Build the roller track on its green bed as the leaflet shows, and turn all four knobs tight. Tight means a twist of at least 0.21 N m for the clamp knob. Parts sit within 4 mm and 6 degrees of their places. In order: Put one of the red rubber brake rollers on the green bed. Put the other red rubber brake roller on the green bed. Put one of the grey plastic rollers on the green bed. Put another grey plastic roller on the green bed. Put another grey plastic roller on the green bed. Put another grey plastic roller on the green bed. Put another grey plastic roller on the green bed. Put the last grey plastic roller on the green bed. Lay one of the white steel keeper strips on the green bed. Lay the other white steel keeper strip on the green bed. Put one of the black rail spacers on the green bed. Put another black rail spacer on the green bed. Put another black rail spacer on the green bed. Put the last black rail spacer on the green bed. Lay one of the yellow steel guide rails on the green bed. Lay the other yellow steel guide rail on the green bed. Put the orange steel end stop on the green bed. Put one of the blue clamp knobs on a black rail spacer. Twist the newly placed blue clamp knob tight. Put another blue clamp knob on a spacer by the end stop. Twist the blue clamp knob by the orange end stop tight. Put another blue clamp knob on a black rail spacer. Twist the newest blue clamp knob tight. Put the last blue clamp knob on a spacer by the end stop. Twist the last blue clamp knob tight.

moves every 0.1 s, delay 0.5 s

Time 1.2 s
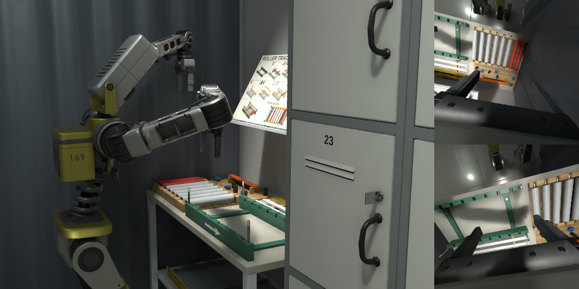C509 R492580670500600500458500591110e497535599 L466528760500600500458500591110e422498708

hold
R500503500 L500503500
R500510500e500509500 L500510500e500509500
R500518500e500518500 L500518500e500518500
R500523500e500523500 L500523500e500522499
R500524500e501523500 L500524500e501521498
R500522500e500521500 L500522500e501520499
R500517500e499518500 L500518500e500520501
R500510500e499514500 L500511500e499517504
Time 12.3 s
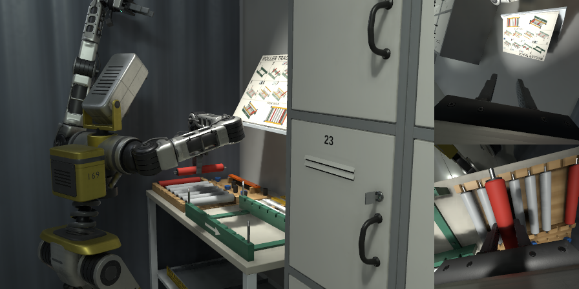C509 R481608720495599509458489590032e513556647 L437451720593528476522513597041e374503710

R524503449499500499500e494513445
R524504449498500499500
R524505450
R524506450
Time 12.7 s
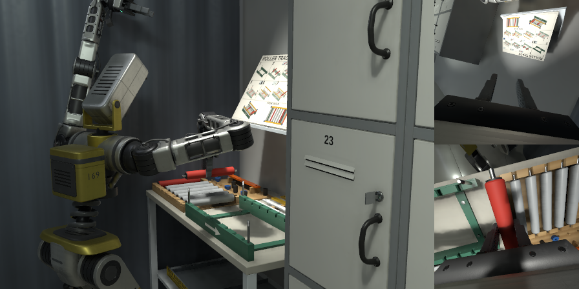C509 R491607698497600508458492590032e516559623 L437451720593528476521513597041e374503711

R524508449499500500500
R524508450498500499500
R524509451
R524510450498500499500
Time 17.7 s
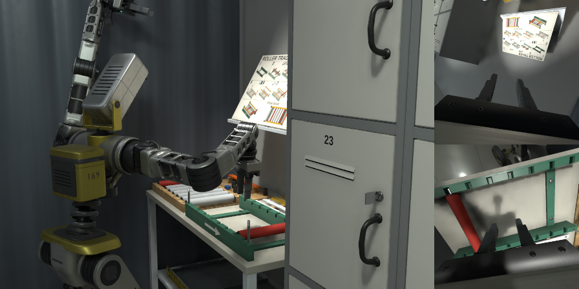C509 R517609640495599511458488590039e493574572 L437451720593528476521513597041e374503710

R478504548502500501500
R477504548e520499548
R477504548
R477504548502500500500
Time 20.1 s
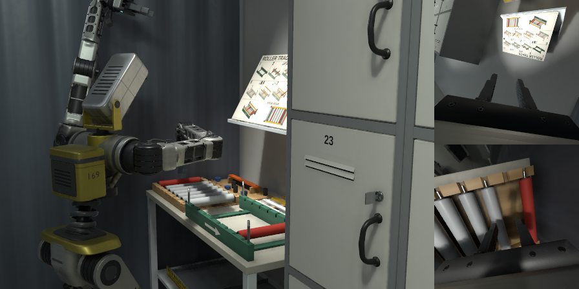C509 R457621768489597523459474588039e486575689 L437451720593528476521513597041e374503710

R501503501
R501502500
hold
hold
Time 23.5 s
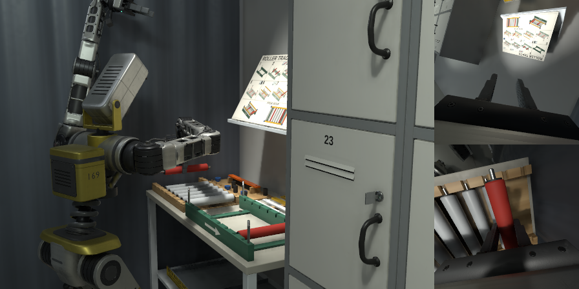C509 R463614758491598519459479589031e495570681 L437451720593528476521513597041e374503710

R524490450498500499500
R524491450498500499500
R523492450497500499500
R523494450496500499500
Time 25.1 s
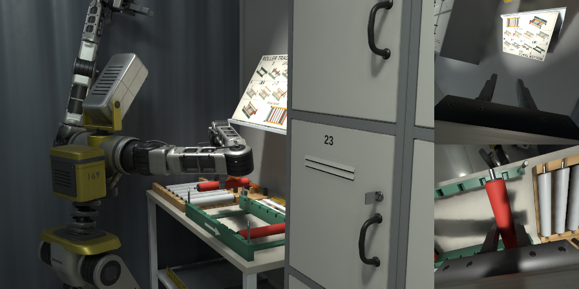C509 R503615671498600504458496591031e513573599 L437451720593528476521513597041e374503711

R502505497
R500503500
hold
R500500500
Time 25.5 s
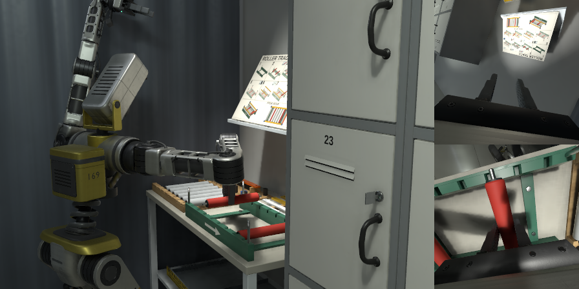C509 R509623657500600501458499591031e505575585 L437451720593528476522513597041e374503711

hold
hold
hold
R499503500
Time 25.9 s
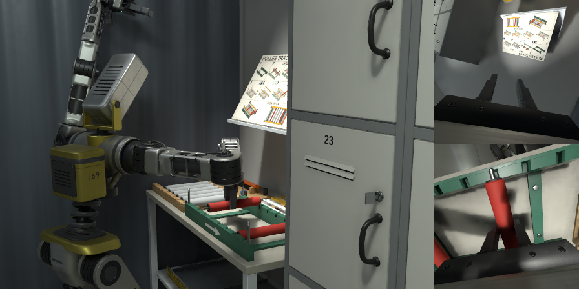C509 R510625656500600501458499591031e504575584 L437451720593528476521513597041e374503711

R499508500
R499512500
R500512500
R500510500
R500507500
R500504500
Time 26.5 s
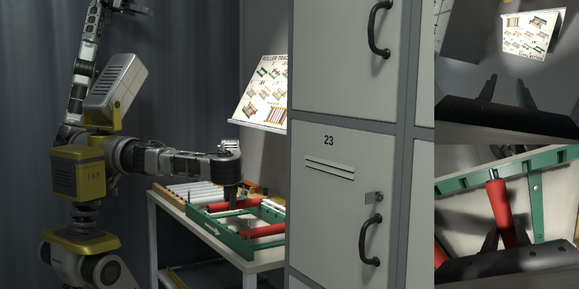C509 R509627656500600500458499591031e504575584 L437451720593528476521513597041e374503711

R500501500
hold
hold
R500501500499500500511
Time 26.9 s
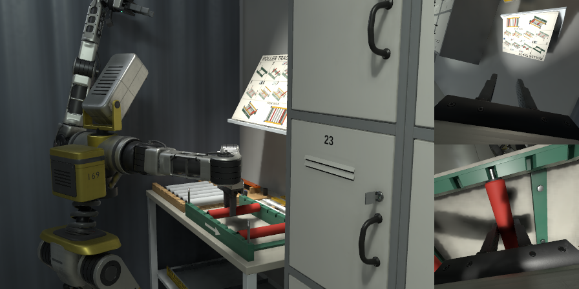C509 R509632656500600501458499591032e504575584 L437451720593528476521513597041e374503711

hold
hold
hold
hold
hold
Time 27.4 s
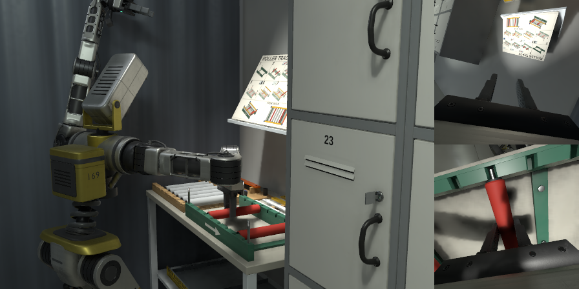C509 R509632656500600500458499591031e504575584 L437451720593528476521513597041e374503711

R500495500
R500485500
R500476501500500500496
R499471502
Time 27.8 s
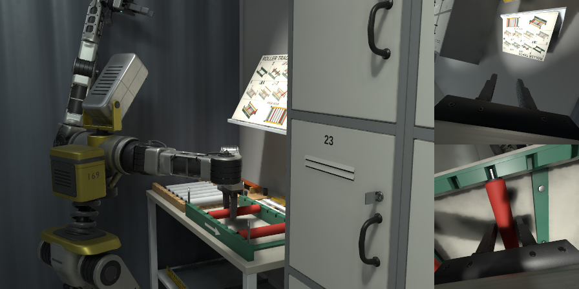C509 R509632656500600500458500591042e504575584 L437451720593528476521513597041e374503711

R496472509
R491476520
R487485532
R483495540e520496543
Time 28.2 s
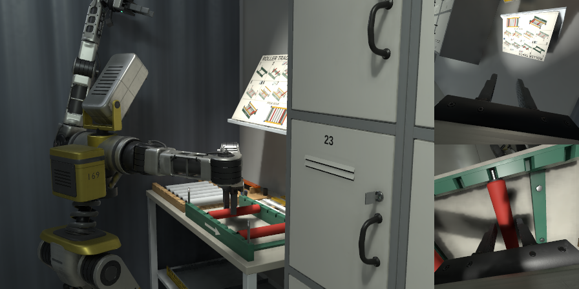C509 R509627656500600500458500591041e505575585 L437451720593528476521513597041e374503711

R481503543
R480507544
R480510544
R480510543
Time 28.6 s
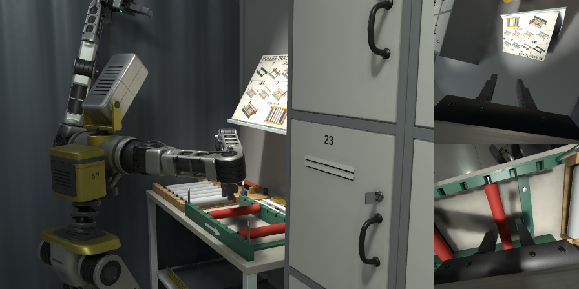C509 R506616665500600500458500591038e510574594 L437451720593528476521513597041e374503711

R480511542
R481511540
R484509534
R488507525
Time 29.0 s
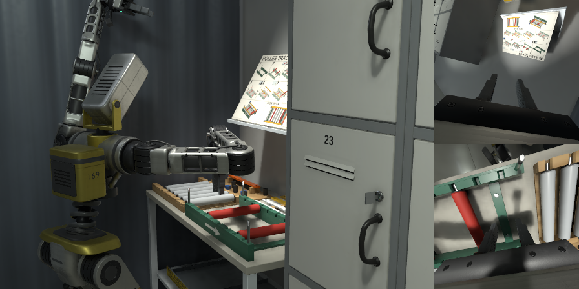C509 R498619684500600499458501591038e517574616 L437451720593528476521513597041e374503710

R493506515
R497505506
R500504501
R501503500
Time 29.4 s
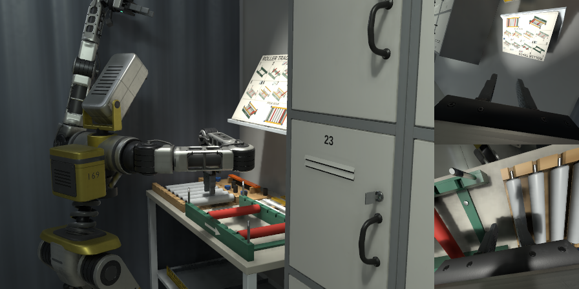C509 R490623701500600499458501591038e518576636 L437451720593528476521513597041e374503710

hold
hold
hold
R500506500
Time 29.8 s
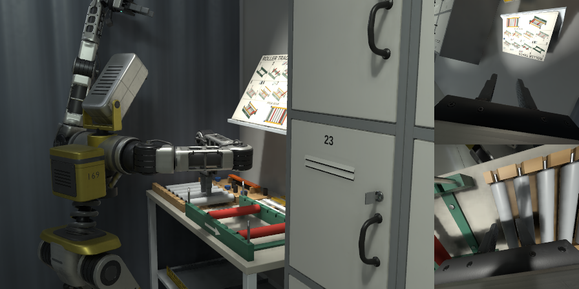C509 R488626705500600500458500591038e517577640 L437451720593528476521513597041e374503710

R500512500501500500500
R500516500
R501517500e500503499
R500514500
R500510500
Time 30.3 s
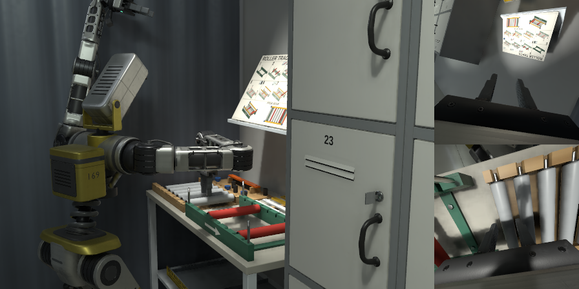C509 R488626705500600500458500591038e517578640 L437451720593528476521513597041e374503710

hold
R500502500
hold
hold
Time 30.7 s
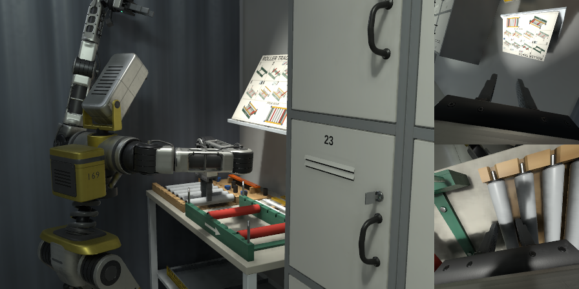C509 R488633705500600500458500591038e517580639 L437451720593528476521513597041e374503711

R500500500500500499462
hold
hold
hold
R500497500500500500500
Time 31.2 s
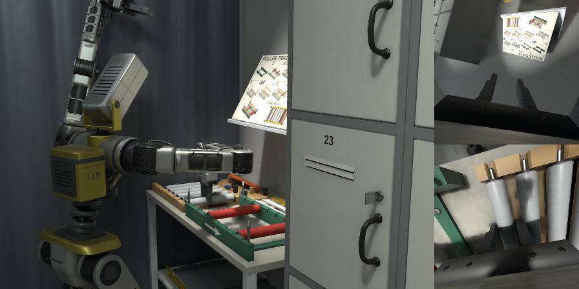C509 R488635705500600501458499591038e517580639 L437451720593528476521513597041e374503711

R500487500500501500500
R501475500500504500500
R501462500500513500500
R501453501500522500500
R501453500500527500500
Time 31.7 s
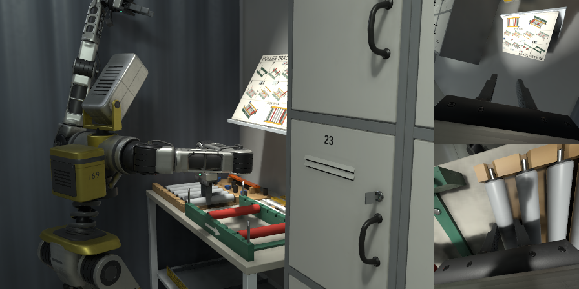C509 R488635705500600500458500591031e517580639 L437451720593528476521513597041e374503711

R502457497500528500500
R504462494500528500500
R506466492500528500500e499481493
R508473488500528500500e499477486 Le500500499
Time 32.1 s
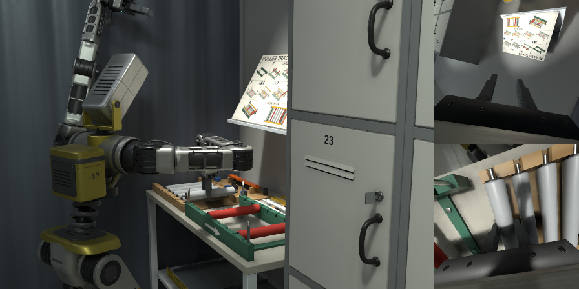C509 R488625705500600500466500594031e517576639 L437451720593528476521513597041e374503711

R510479484500529500500e500482480
R513487477500529500500e501492474
R516494472500528500500e501498469
R519501466500528500500
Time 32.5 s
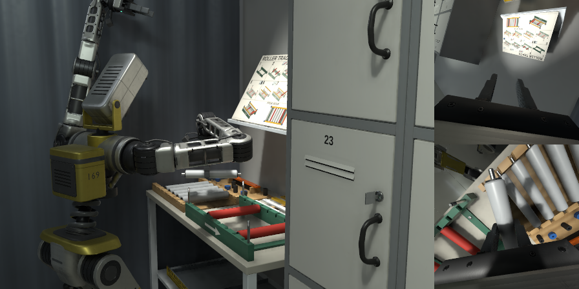C509 R490604704500600500513500599031e517566639 L437451720593528476521513597041e374503711

R520505462500528500500
R522508458500528501500
R524510456499528501500
R525512455499528500500
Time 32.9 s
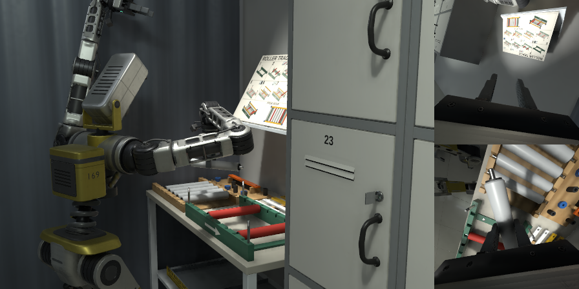C509 R495597695500600501554499584031e517561627 L437451720593528476522513597041e374503710

R525512454499528499500
R525513453500528500500
R525513454500528500500
R525513454499528500500
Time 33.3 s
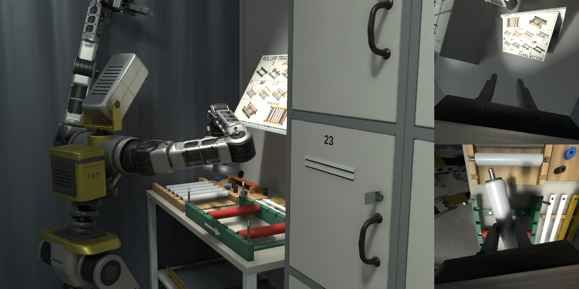C509 R504599678500600501584500554031e515566607 L437451720593528476522513597041e374503710

R525513454499528500500
R525514454500528500500
R525514453500528500500
R525513453499528500500e476508478
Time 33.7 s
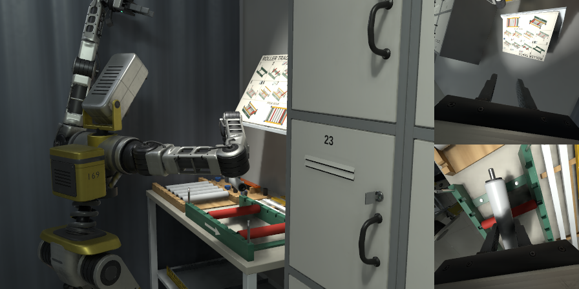C509 R515605657500600501599500513031e506573586 L437451720593528476522513597041e374503710

R525513454499528499500e479507483
R525514455500528499500e481505485
R525514454500528500500e484503488
R524513455500527500500e488502492
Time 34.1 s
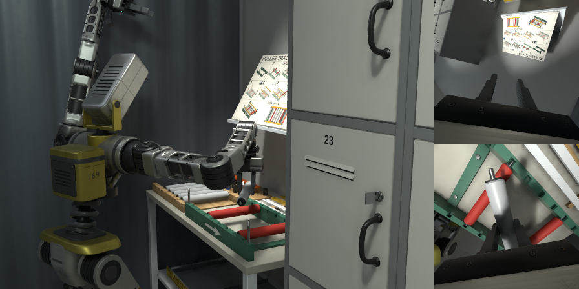C509 R525611637500600501595501470031e494576573 L437451720593528476522513597041e374503710

R523512458499526500500e492501495
R518510466499521500500
R513508476500514500500
R507505488500507499500
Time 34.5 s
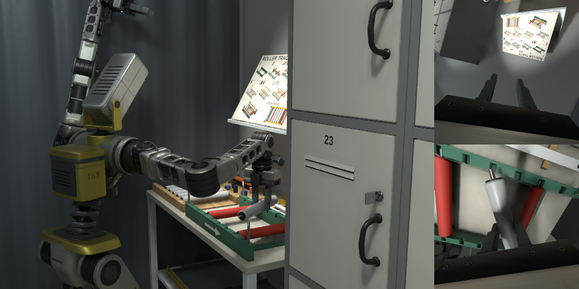C509 R536618616500600501574501433031e485579566 L437451720593528476521513597041e374503711

R502504497
R500503501
hold
R500500500
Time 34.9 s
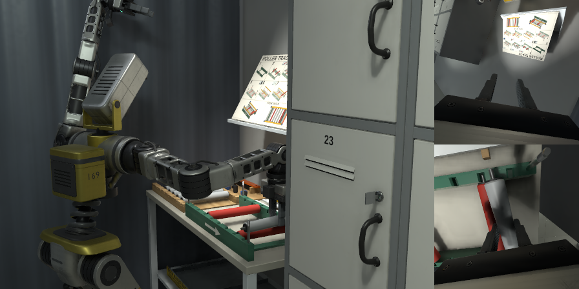C509 R545623599500600501546501411031e483579564 L437451720593528476521513597041e374503711

hold
hold
R499504501500500501500
R499509501
